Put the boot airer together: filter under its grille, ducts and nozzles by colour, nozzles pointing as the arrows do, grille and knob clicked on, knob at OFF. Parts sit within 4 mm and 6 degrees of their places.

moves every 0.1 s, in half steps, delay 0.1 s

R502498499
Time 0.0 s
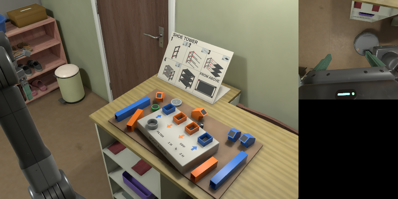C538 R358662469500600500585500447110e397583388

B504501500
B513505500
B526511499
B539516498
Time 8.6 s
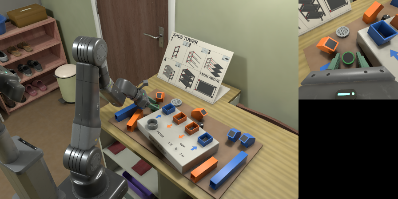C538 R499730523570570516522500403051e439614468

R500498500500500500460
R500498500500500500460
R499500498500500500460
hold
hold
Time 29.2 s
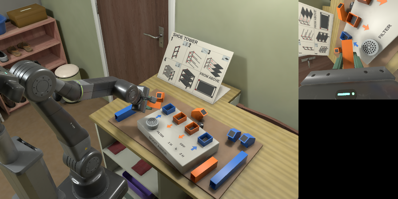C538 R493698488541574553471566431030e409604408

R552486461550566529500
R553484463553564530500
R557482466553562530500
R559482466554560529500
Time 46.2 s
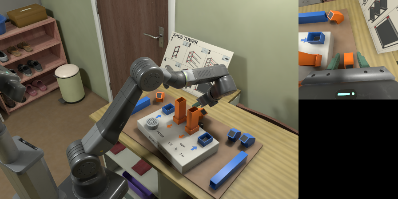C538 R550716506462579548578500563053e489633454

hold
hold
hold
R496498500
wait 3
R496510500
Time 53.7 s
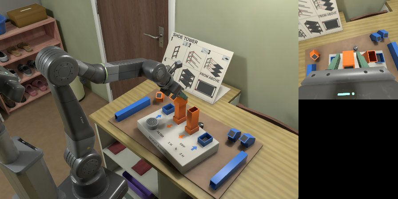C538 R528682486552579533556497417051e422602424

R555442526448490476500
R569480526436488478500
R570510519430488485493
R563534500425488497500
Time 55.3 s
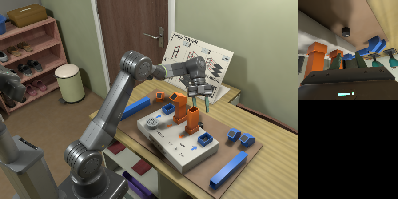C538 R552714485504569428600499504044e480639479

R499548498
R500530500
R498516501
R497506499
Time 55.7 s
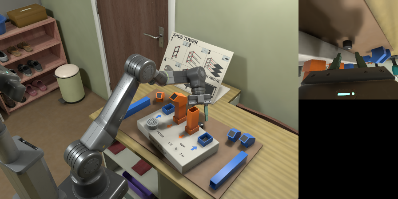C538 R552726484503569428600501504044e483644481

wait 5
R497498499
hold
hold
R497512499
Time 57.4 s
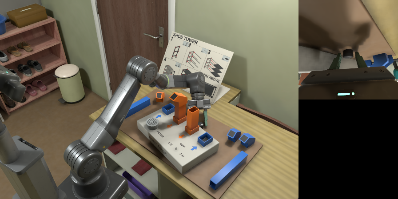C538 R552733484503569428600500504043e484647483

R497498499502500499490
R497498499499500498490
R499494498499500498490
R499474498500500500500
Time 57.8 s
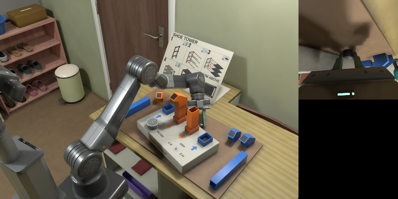C538 R552733484503570428600500504031e484646483

R497450499
R496422497
R497402495500496500500
R497388490500486500500
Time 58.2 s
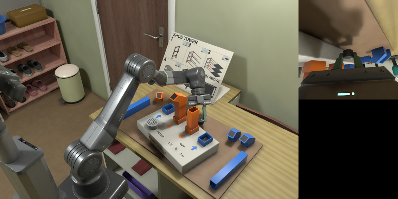C538 R552723484503570428600500504030e481642480

R497382486500474500500
R495380480500466500500
R491384473498462501500
R483394457497460499500
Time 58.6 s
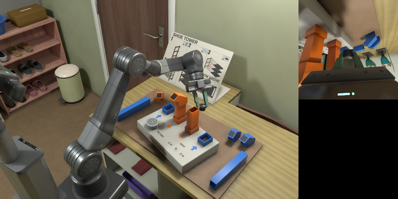C538 R552698481516570430598500522030e471628472

R475410441499456498500
R459438426500454500500
R444468418500452500500
R433502422500452500500
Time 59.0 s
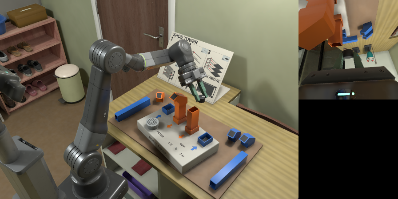C538 R546679469538569439585500553030e453612454

R424526428500454500500
R426544431500456500500
R430556434500458500500
R439572439501460502500
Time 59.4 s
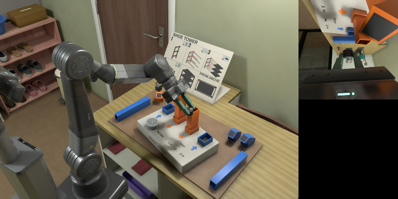C538 R531683452558569456560500580030e430603431

R449584447501464502500
R464588462500474500500
R478586477500482500500
R488570490
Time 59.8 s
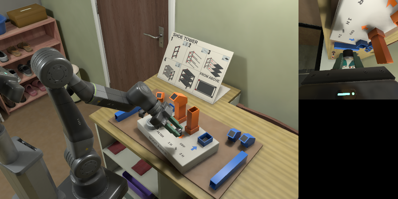C538 R520700440567569473538500593030e420602422

R494550496
R498530501
R500516500
hold
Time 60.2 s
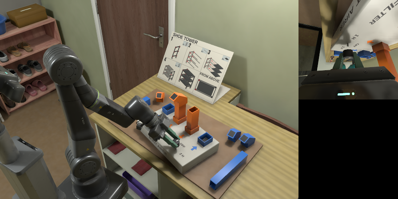C538 R519712439568569475534500594030e427603427

hold
hold
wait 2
R501500502
hold
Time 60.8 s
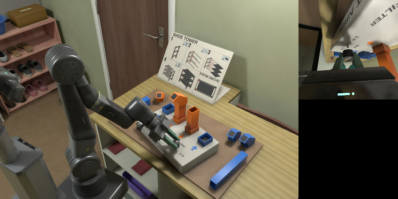C538 R519713439568569475534500594030e428603427

hold
hold
R500506500498498501500
R500514500496498502500
R500516500
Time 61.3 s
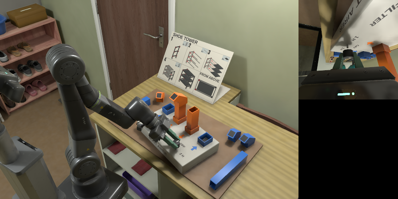C538 R519714439568569475534500594030e429603427

R500514500
R499516498
R499520498
R500524500501500502500
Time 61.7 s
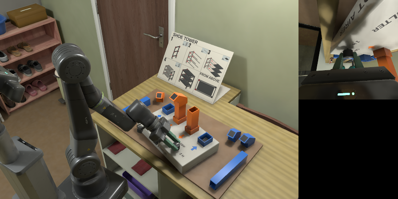C538 R519717439568569475533502594030e433603429

R502528499502500504500
R504532498501500506500
R504534498
R504536498
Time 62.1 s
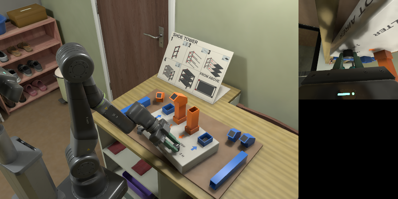C538 R519719439568569475533501594030e436603430

hold
R504502500500500500500
hold
hold
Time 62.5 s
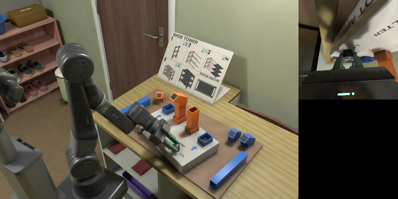C538 R519719439569568475533501594030e435604430

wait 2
R503502501
R503500501
R501500502
R501498502
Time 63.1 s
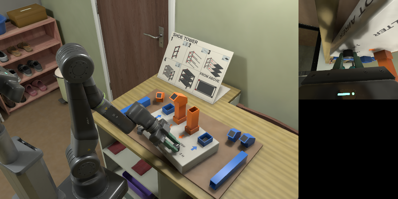C538 R519719439568569475533501594030e435604430

R501496502497500499500
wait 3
R501498502
R503498501498500496513
hold
hold
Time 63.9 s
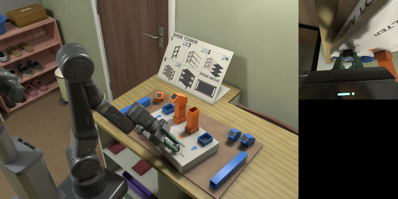C538 R519719439569568475533501594031e436603430

hold
R500500500
hold
R496496502
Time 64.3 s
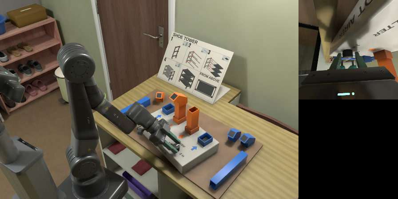C538 R519719439569567475534501594043e436604430

R484484508
R466470517
R447456528
R435446541
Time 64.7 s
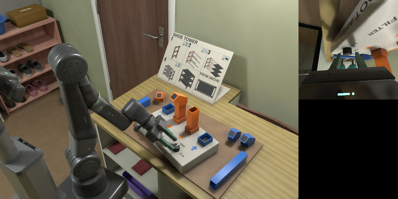C538 R514714442570567475534501594043e430603428

R432448556
R432454569
R439464585
R449476601499498503503
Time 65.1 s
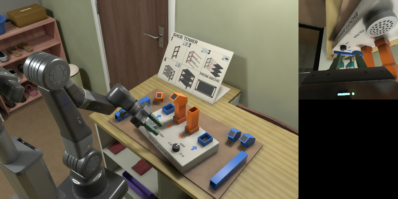C538 R499703455570567475533501594043e417602418

R456492611499490503500
R458502614500480500500
R456508611502464499500
R455512607503448501500
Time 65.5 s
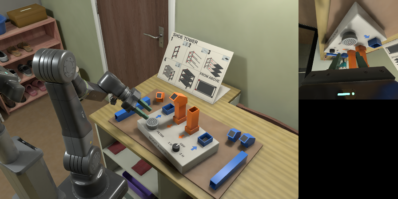C538 R488702479572567483522502597046e421602425

R455518603501438502500
R454524601501434502500
R454530601503434501500
R455536598503434501500
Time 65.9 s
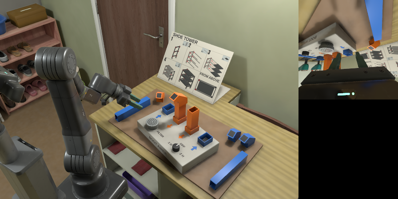C538 R478706501572568516477501597046e422602428

R458544587501442502500
R464548571501454502500
R475548548501470502500
R486542525501484502500
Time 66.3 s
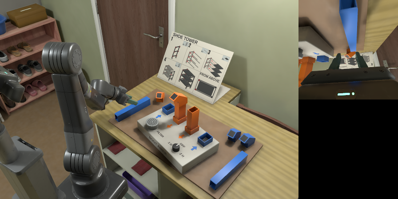C538 R469716518560568542442501581046e424603438

R493530512
R497516504
R500508500
hold
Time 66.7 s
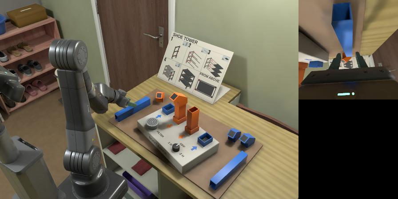C538 R467721521558568545439500579046e427605446

hold
hold
R499518498498498501500
R499536498
R500540500
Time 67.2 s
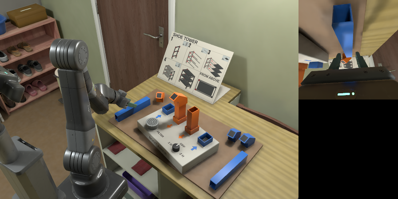C538 R467723521557568545438500578046e428605448

R500532500
R500518500
R500508500501500502460
R500502500500500500460
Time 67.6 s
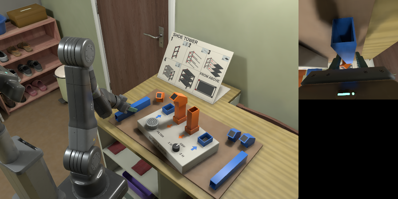C538 R467730521557569545438501578046e431608456

R499498498500500500460
R499498498
R501498497500500500470
R500498500
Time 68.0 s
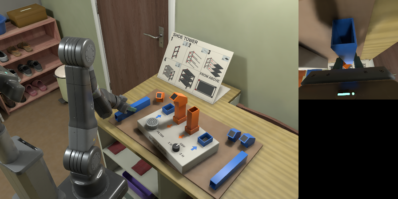C538 R467730521557569545438500578030e431608456

R500496500
R500476500503502501500
R501452497506506504500
R504432494519524515500
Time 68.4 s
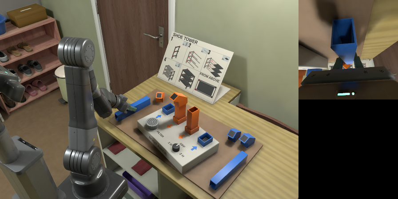C538 R467728521557569545438500579030e430607454

R510420493533542526500
R515418490544556534500
R521422488551564540500
R526432485553566541500
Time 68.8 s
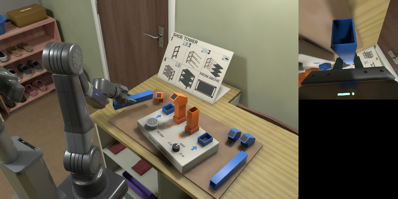C538 R469712520557569544466471589030e424603436

R533438481552568542500
R539446479552568542500
R540452478553570541500
R542456477552570539500
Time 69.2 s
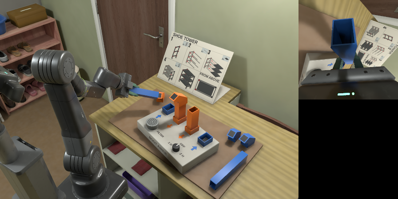C538 R476698516556571543526436572030e421602422

R545458478551570540500
R546458480552568539500
R546458480552568539500
R548458479552570539500
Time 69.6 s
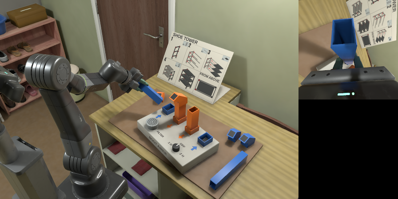C538 R486689511556571542573433516030e418603416

R552460479552570537500
R561468479549570536500
R569478477549568536500
R569494477544560532500
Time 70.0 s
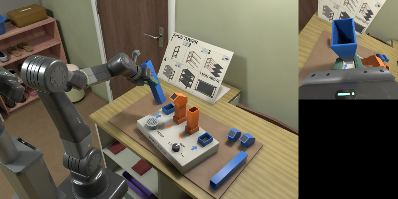C538 R498681507556573540580464452030e417603415

R563508478536548524500
R546522484523532515500
R527528491513520509500
R512522497
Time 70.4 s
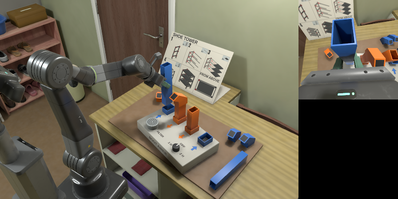C538 R512682503556573539560497420030e419602421

R502512499
R497506499
hold
hold
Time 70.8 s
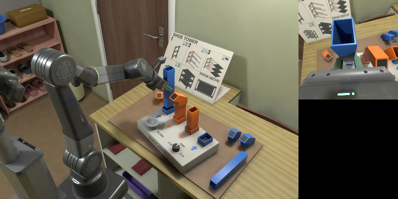C538 R513686502556573538556500417030e421602423

hold
R500504500
R500510500
R500512500501500497500
R500512500
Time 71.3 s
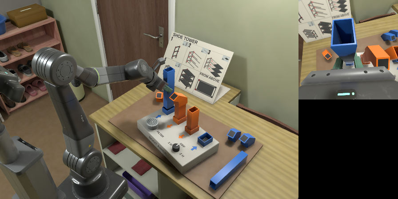C538 R513687502556573538556500417030e421602424

R499520498500500500500
R499526498
R500530500
R500536500
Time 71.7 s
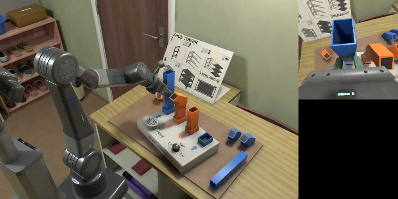C538 R513690502557572539557500418030e423602425

R503540501497500504500
R505540502496500506500
R505534502495500507500
R503534501
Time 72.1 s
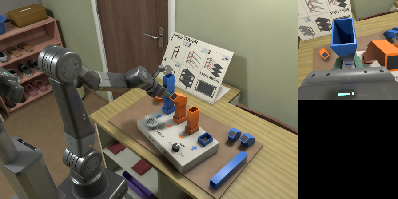C538 R513695502557573539557500418030e425602428

R503536501
R504536503495502507500
hold
hold
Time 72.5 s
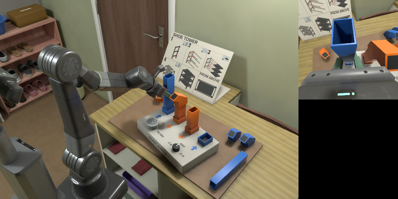C538 R513695502557573539557500418030e425602429

R502518499497500504500
R502504499500500500513
R500500500
R500500500
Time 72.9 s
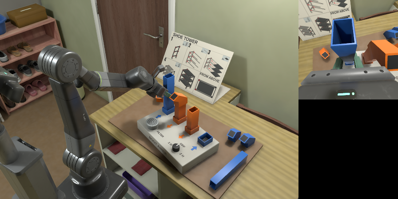C538 R513695502557572539557500418030e425603428

hold
hold
hold
R499494498
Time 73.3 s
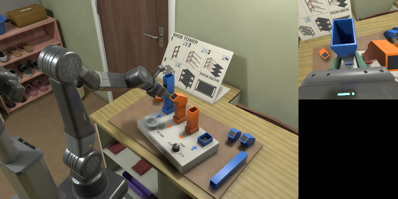C538 R513695502557573539557500418043e425603428

R500474500
R500450500
R500424500
R501402502
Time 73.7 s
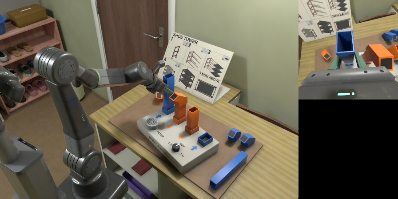C538 R514688502557573539556500417043e422602425

R502386504502504504500
R506380504505510506500
R519384506512522516500
R536400505520536528500
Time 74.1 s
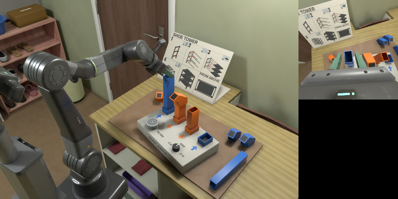C538 R515662503556574538552505414043e417602418

R564452493523546533500
R589506476525554537500
R595536462526560539500
R589544454525562537504
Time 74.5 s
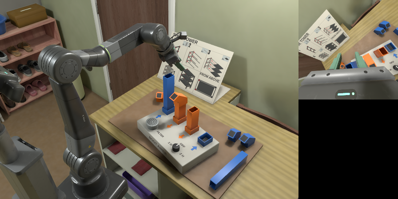C538 R530655500548582533512530406043e425602427

R583546450525566537500
R580546450522570536500
R577544449519572535500
R575542448519574535500
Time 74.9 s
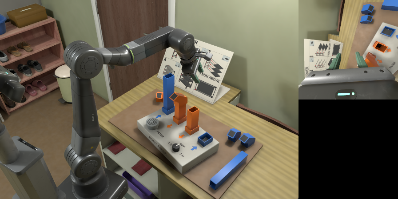C538 R549665490538589525455542421047e440605437

R575542448517576534500
R575542450513576531500
R575542450512578530500
R575540450510578529500
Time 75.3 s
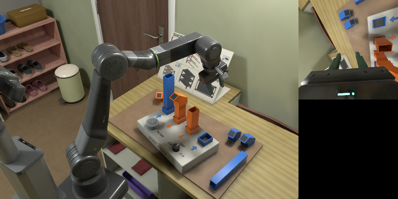C538 R566675479526595517411531467047e459611443

R575542450506578526500
R575546450503578525500
R574552450502576521500
R572560451498574519500
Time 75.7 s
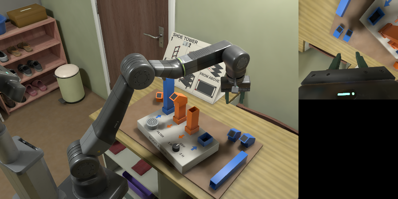C538 R584685468514599510404511525047e482624446

R566572457497572517500
R559582462496566515500
R541586471495554512500
R526582481495542509500
